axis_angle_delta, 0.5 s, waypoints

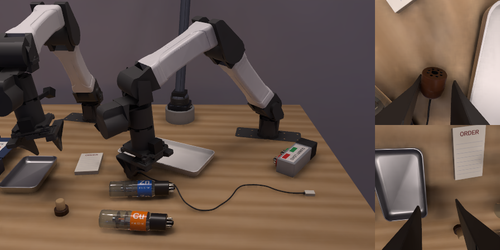R 429 -219 887, -2 12 -99, -37 92 12, 54. L 366 -22 814, -6 3 -100, -90 42 7, 47. Camera 1096 294 1299, -88 -22 -42, -23 97 -1

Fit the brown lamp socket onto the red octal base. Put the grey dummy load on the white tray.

right position: 0.1 0.0 -0.1; rotation: -0.67 -0.53 0.52 0.5; gripper: 5.4
left position: 1.4 1.5 5.6; rotation: -0.58 -0.72 -0.39 8.5; gripper: 4.7
